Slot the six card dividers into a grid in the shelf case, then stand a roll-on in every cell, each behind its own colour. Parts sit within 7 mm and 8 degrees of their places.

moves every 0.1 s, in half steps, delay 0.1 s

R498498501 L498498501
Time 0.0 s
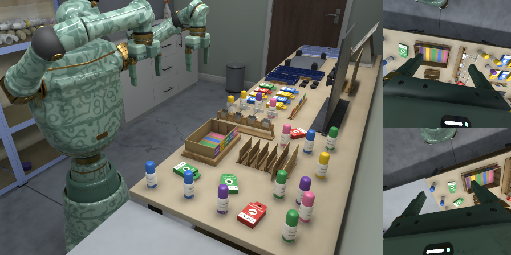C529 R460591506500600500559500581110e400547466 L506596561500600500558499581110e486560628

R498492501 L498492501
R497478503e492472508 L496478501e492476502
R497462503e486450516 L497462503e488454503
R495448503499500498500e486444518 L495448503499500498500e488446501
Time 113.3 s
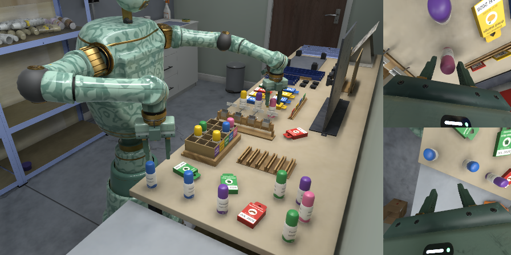C529 R473631443500600500600500508050e401566434 L599656597501600502597498523050e539586636

hold
hold
hold
L501494502
L501474502
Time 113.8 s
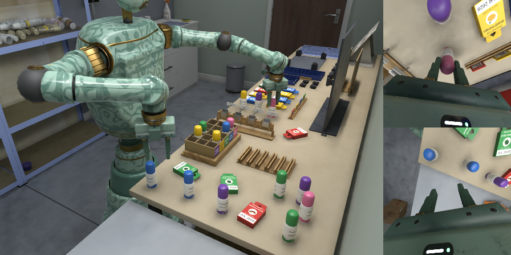C529 R473631443500600500600500508050e401566434 L599656597501600502597498523031e539586636

L498450501e504470507
L498422501
L498400499
L493394496
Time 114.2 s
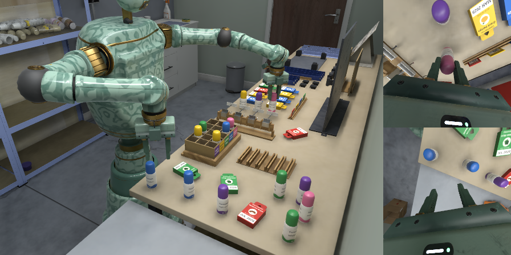C529 R473631443500600500600500508050e401566434 L599646597502600502597498523031e539580638

L483400492
L456424476502500501500
L430450461
L415476452
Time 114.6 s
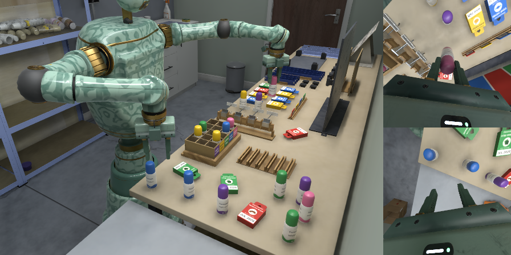C529 R473631443500600500600500508050e401566434 L594626594501600502597498523031e539571641

L408492448
L405498447e497484505
L405500445e499482496
L405500445
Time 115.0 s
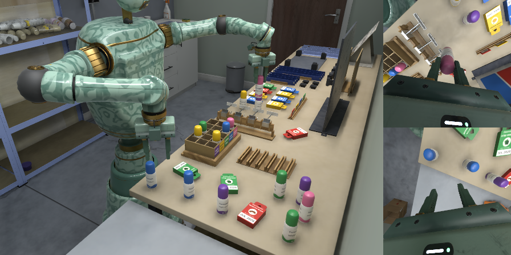C529 R473631443500600500600500508050e401566434 L575622583502600502597498524031e537567644

L405500447
L405500447
L406498444
L405500447
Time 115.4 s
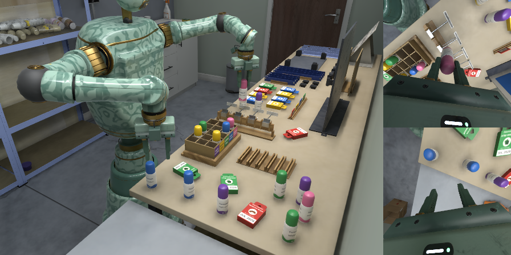C529 R473631443500600500600500508050e401566434 L555623571502600502597498524031e538564641

L405500447
L405500447
L409500448
L427498457
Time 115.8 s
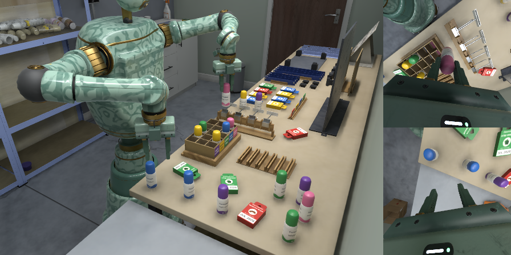C529 R473631443500600500600500508050e401566434 L534623559502600502597498524031e540560630

L446498469
L469500485
hold
hold
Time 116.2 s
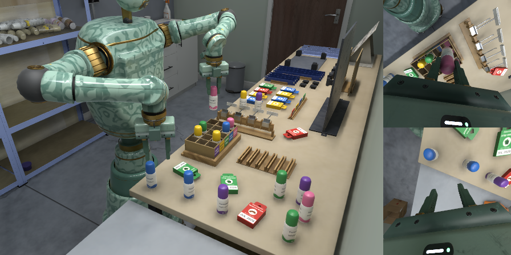C529 R473631443500600500600500508050e401566434 L522623552502600502597498524031e540557620

hold
L501522498498502501500
L504548499
L502564499498500501500
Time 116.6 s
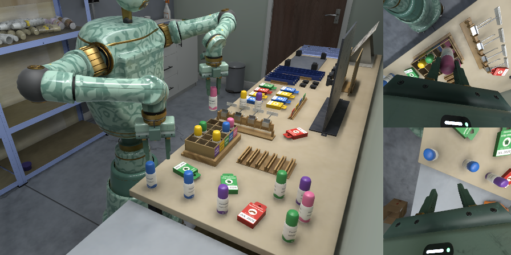C529 R473631443500600500600500508050e401566434 L522625552501600501597499523031e540559620

L500570500
L498560501
L498550501
L498558501
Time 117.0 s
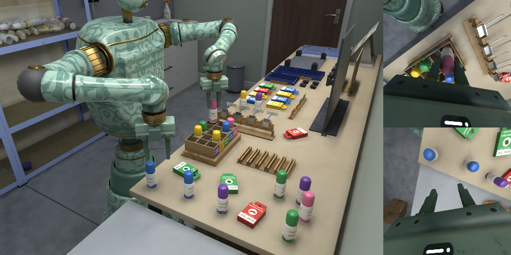C529 R473631443500600500600500508050e401566435 L523639552501600501597499523031e541569619

L500570500
L500556500
L500532500
L498514501
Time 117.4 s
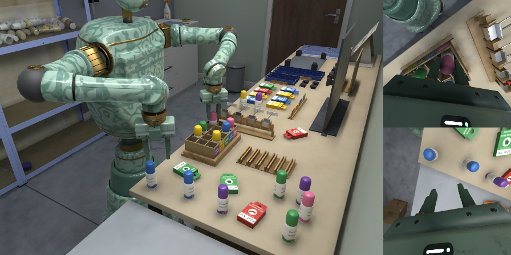C529 R473631443500600500600500508050e401566435 L523653552501600501597499523031e542578618

hold
hold
hold
L500498500498500501519
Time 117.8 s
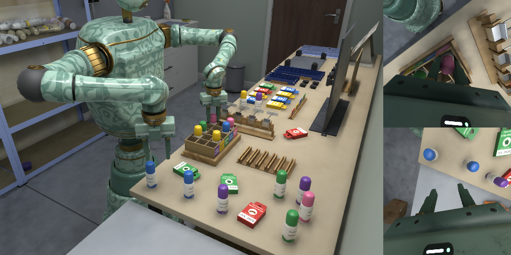C529 R473631443500600500600500508050e401566435 L523655552501600501597499522031e542579618

hold
hold
hold
L499488502
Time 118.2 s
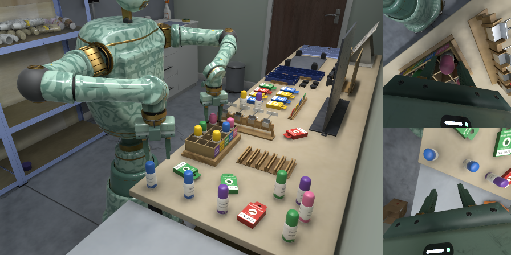C529 R473631443500600500600500508050e401566434 L523655551501600500597499522050e542579618

L499468502
L504446507
L509430516
L520440536502500499500
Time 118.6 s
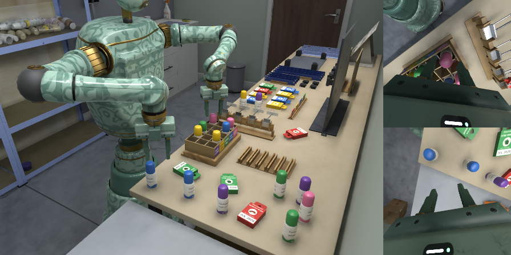C529 R473631443500600500600500508050e401566434 L524646553501600500597499523050e542575620

L537468562
L550490580
L554498587
L552500587
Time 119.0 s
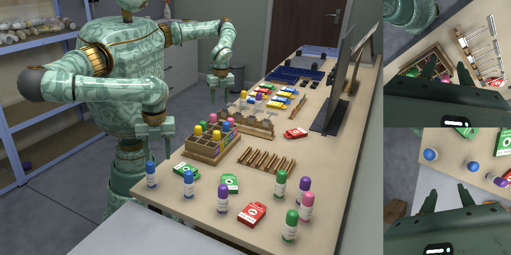C529 R473631443500600500600500508050e401566434 L532639567501600500597499523050e540570635

L552500586
L552500586501498498500
L552500587
L554500587
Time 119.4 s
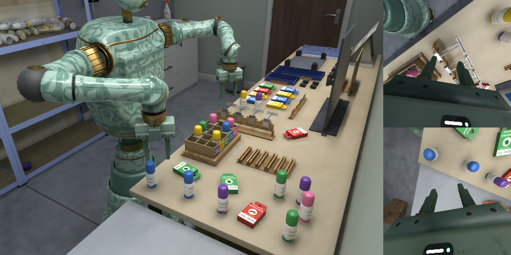C529 R473631443500600500600500508050e401566434 L544640586501600500597499523050e533572655

L554500587
L554498585
L554498585
L552502586
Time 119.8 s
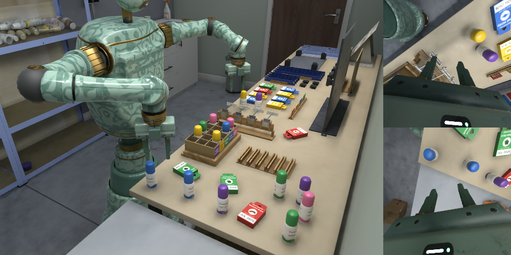C529 R473631443500600500600500508050e401566434 L556639606501600500597499523050e524574669

L552508586
L543516569
L526528543
L511526520
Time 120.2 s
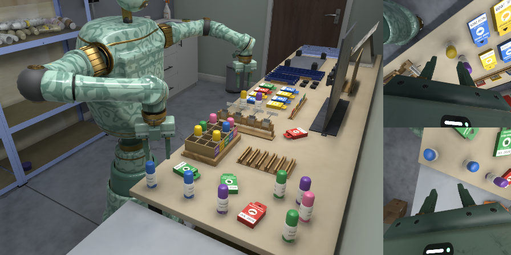C529 R473631443500600500600500508050e401566434 L566642622500600500597500523050e518575676

L503512505
hold
hold
hold
hold
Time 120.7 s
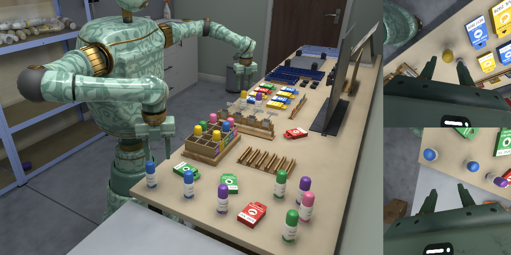C529 R473631443500600500600500508050e401566434 L566645624501600501597499523050e518576676

hold
L499498498
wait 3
L499514502
L501530504502500499500
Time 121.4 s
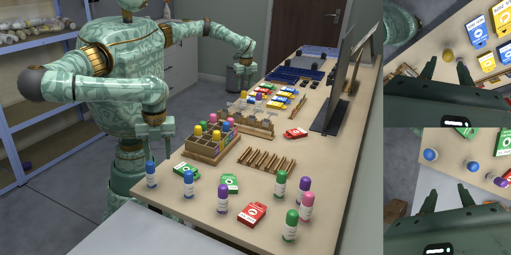C529 R473631443500600500600500508050e401566434 L566645624501600501597499523050e518576676

L501542504
L501548502
L500538500
L498522501
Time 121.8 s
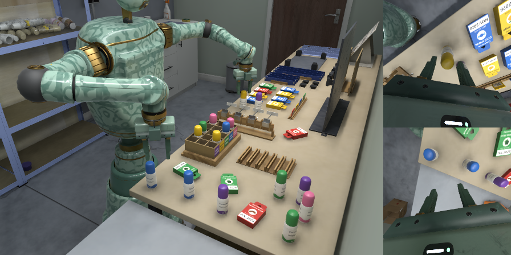C529 R473631443500600500600500508050e401566434 L567654624501600502597499523050e519578675

L498508501
hold
hold
L500500500500500500476
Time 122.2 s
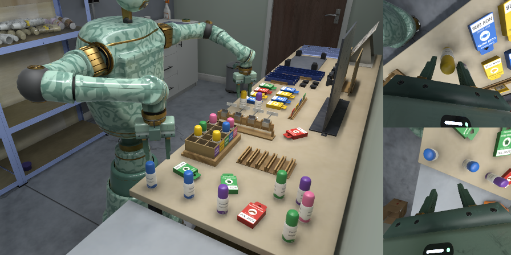C529 R473631443500600500600500508050e401566434 L567657624501600502597499523050e519579674

hold
hold
hold
L498486501
L499462502
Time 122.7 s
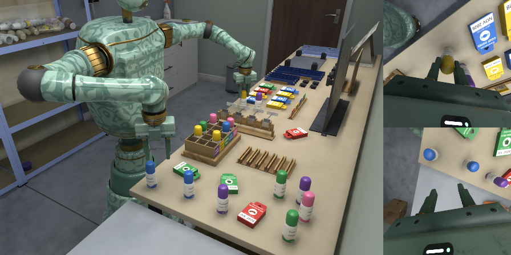C529 R473631443500600500600500508050e401566434 L567657624501600502597499523031e519579674

L501432502
L500406500
L497394497
L494392491
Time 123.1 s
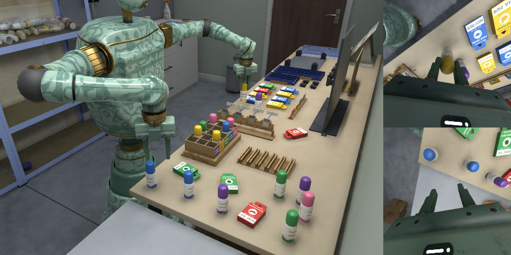C529 R473631443500600500600500508050e401566434 L567643624501600501597498523031e517576676

L484408471e510474491
L469438438e523474477
L456466414e534476464
L452486405
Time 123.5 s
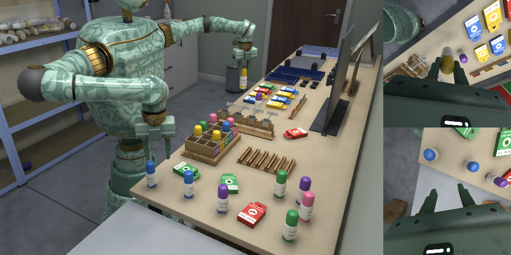C529 R473631443500600500600500508050e401566434 L563624617501600501597499524031e519571674

L451496403
L449500402
L449500402
L448500400
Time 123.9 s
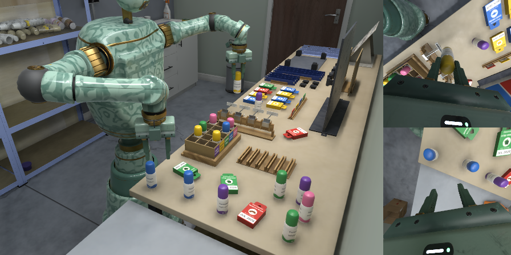C529 R473631443500600500600500508050e401566434 L553622595501600502597498524031e528567663

L450500399499502502500
L451498401
L449498402
L449498402
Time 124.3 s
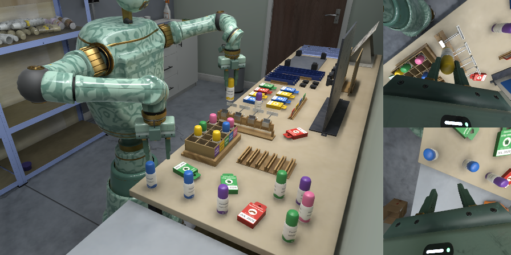C529 R473631443500600500600500508050e401566434 L542622573501600502597499523031e537563644

L448500400
L448500400
L451498401
L451498401499500502500
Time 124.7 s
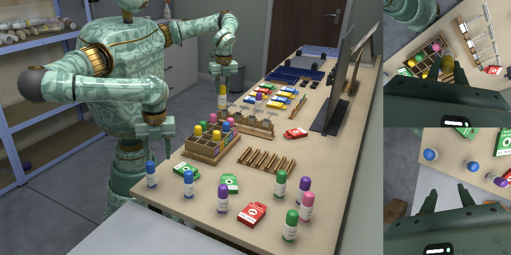C529 R473631443500600500600500508050e401566434 L531622551501600502597498523031e540560622

L448498400
L448498400
L455498410
L465500431
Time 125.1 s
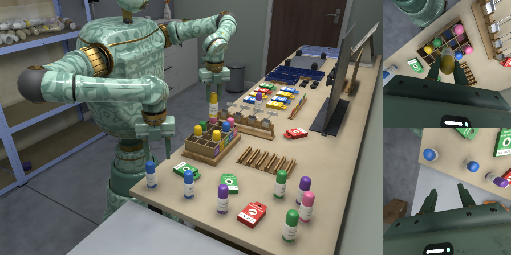C529 R473631443500600500600500508050e401566434 L520622529501600503597499523031e537558598

L478500456
L491498482
hold
L500498500
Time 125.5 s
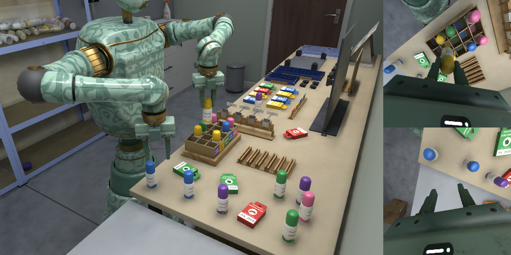C529 R473631443500600500600500508050e401566434 L515622519501600502597499523031e533558588

hold
L499512498
L499536496502500499500
L499558496
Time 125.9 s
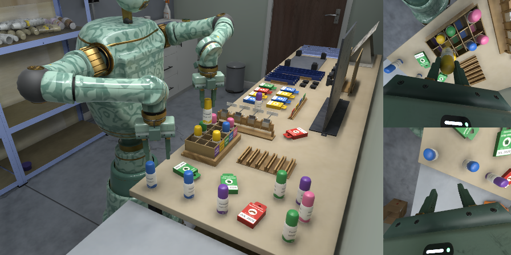C529 R473631443500600500600500508050e401566434 L515623519501600501597499523031e533559587

L499570498
L500568500
L498554501
L499554502500498500500
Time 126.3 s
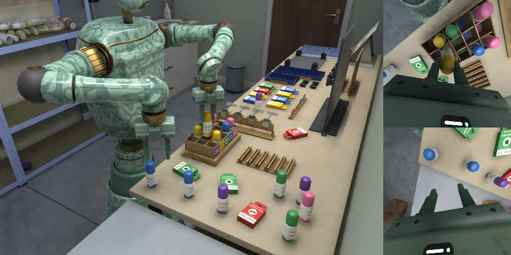C529 R473631443500600500600500508050e401566434 L515638518501600503597498523031e533568585

L498566501
L498564501
L500546500
L500524500
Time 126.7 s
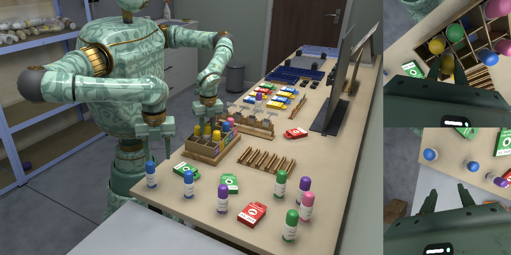C529 R473631443500600500600500508050e401566434 L515652518501600503597498523031e533577584

hold
hold
hold
L501502502500500500519
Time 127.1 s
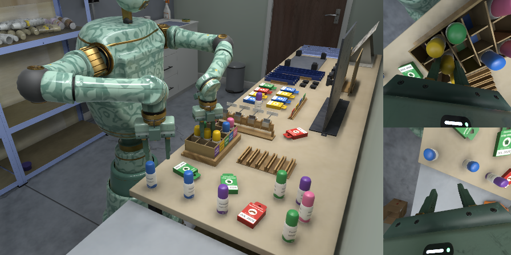C529 R473631443500600500600500508050e401566434 L515655518501600502597498523031e533579584

hold
hold
hold
L498494501
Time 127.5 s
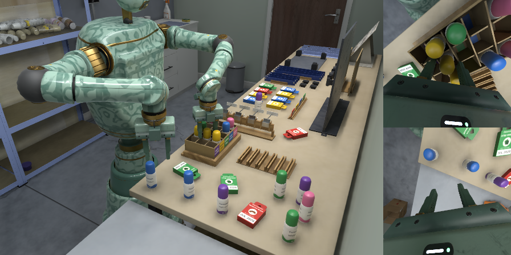C529 R473631443500600500600500508050e401566434 L515655518501600503597498523050e533579584

L500476500
L501454502
L507436512
L517432526
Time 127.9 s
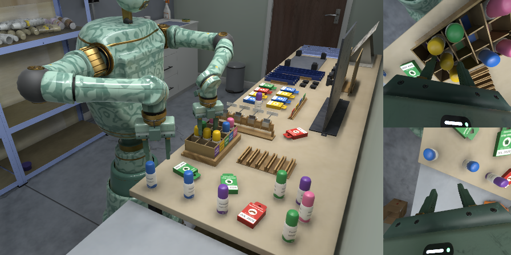C529 R473631443500600500600500508050e401566434 L515650518501600502597498523050e533576584

L534454551
L550482572500500500500
L559496582
L562498585
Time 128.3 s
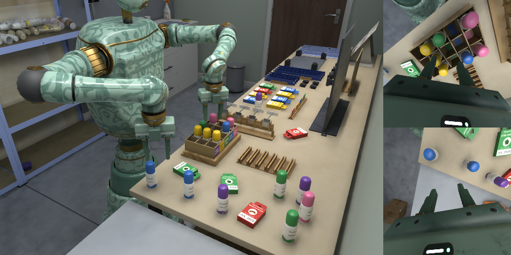C529 R473631443500600500600500508050e401566434 L523640529501600502597498524050e538569596

L560500585
L560500583499500498500
L560500583
L560500583
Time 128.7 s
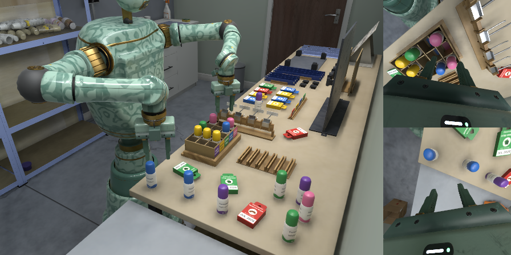C529 R473631443500600500600500508050e401566434 L536640547501600501597498523050e542569617

L560500583
L561500583
L561500583501500498500
L560500583
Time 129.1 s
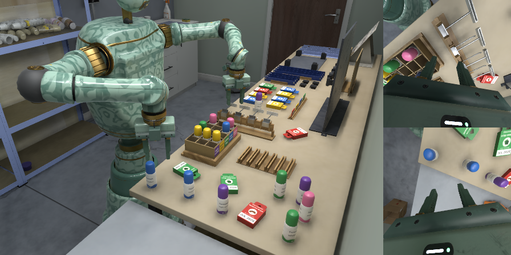C529 R473631443500600500600500508050e401566434 L549640566501600501597499524050e540571636

L560498583
L560498583
L560500583
L560500583
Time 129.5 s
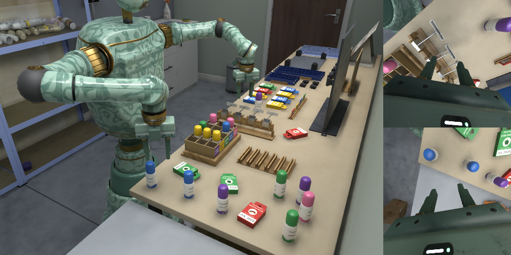C529 R473631443500600500600500508050e401566434 L563640585501600502597498523050e535573651

L561500583
L561500583499500498500
L559504582
L554510577
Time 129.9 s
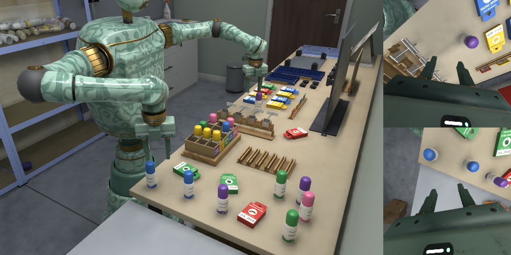C529 R473631443500600500600500508050e401566434 L576640604501600501597499523050e531575660

L539522554
L522530529
L509520510
hold
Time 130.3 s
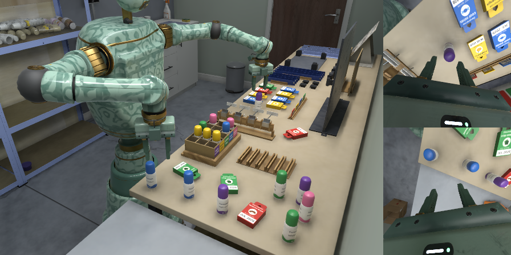C529 R473631443500600500600500508050e401566434 L585645617501600501597499523050e529577662

hold
hold
L501524502
L503550505
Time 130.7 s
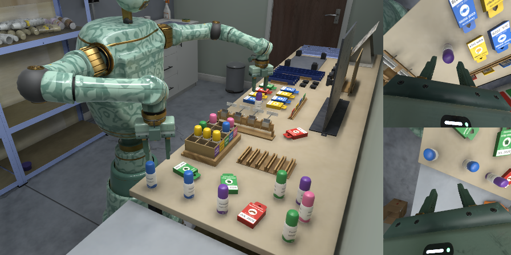C529 R473631443500600500600500508050e401566434 L585646617502600502597498523050e529578662

L501550504
L501536502
L498520501
hold
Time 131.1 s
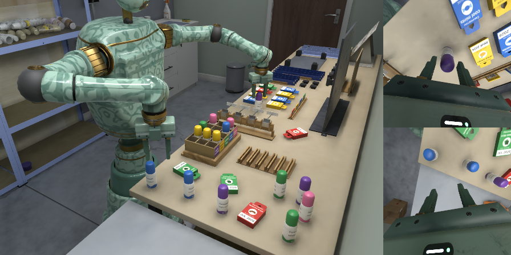C529 R473631443500600500600500508050e401566434 L586656617501600502597498523050e530582660

hold
L500498500499500498476
hold
hold
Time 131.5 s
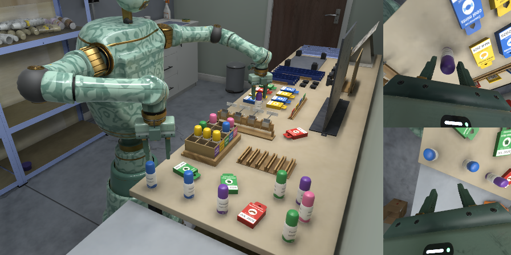C529 R473631443500600500600500508050e401566434 L585656617502600502597497523042e530582661

hold
L498496501
L498476501
L501450502
L501424502
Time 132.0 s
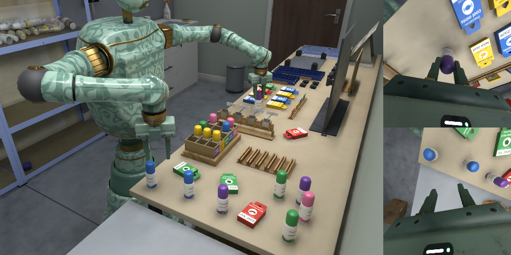C529 R473631443500600500600500508050e401566434 L585654617502600501597497523031e530581661

L498404499e499460504
L495396497
L489400490
L471422468502500501500
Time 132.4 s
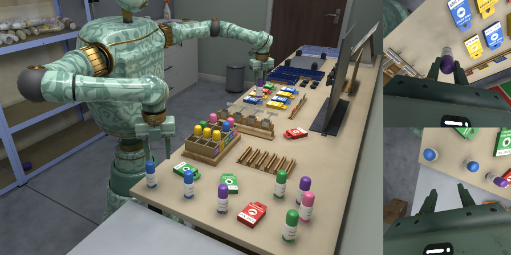C529 R473631443500600500600500508050e401566434 L585635617503600501597497523031e528574663

L452446444
L439472427
L433490421
L431500419
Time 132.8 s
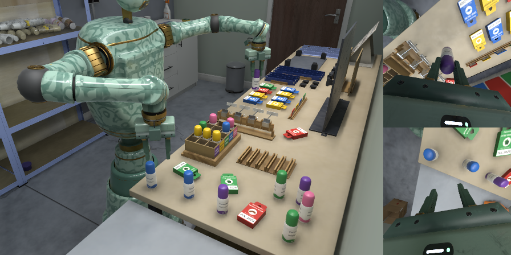C529 R473631443500600500600500508050e401566434 L576622606503600502597497524031e529569662

L429500420
L429500420
L429500420
L431500421
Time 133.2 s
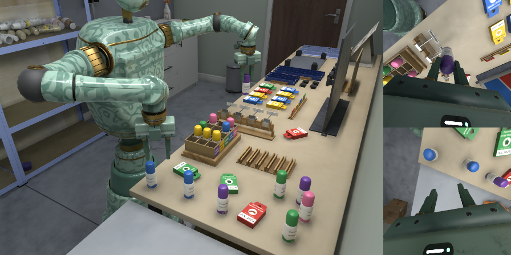C529 R473631443500600500600500508050e401566434 L561622588503600502597497524031e533566654

L431498421e521480439
L431498421e519478431
L431500421e516480429
L431498421
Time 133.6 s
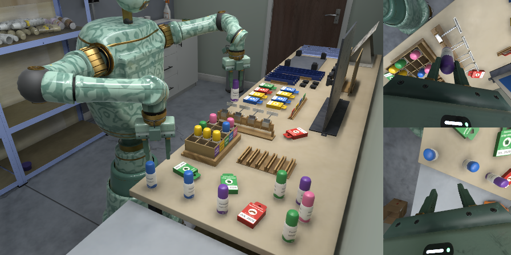C529 R473631443500600500600500508050e401566434 L546622570503600503597497524031e538562641

L431498421499500502500
L431498421
L431500421
L433498421
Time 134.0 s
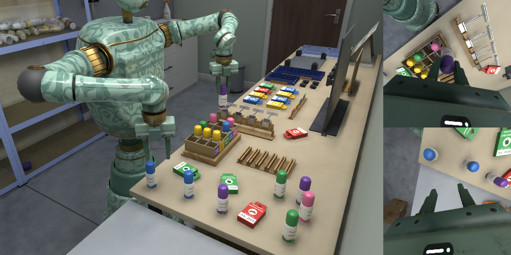C529 R473631443500600500600500508050e401566434 L531622552502600502597497524031e540558622

L433498421
L431498421
L431498419
L433498421
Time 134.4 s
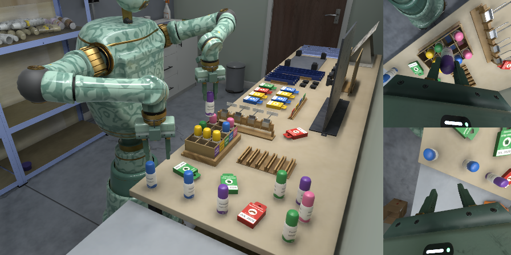C529 R473631443500600500600500508050e401566434 L516622534502600502597497524031e537555601

L434498424501502502500
L446498438
L463498454498500501500
L481498476
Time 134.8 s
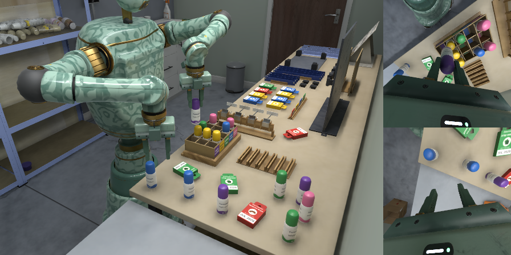C529 R473631443500600500600500508050e401566434 L503623518502600503597497523031e529554582

hold
hold
hold
hold
